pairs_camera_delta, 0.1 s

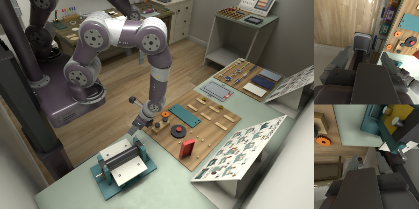R -111 112 915, -49 54 68, -38 57 -73, 56. L -119 -254 1031, -5 72 69, 70 52 -49, 94. Base. Camera 1679, 5 -72 -69

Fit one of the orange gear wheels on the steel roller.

R: position x=+14 y=-15 z=+28 rotation rx=+6.3 ry=-9.1 rz=+4.2 | L: position x=+0 y=-1 z=+0 | base forward=+0 left=+0 turn_left=+0.0
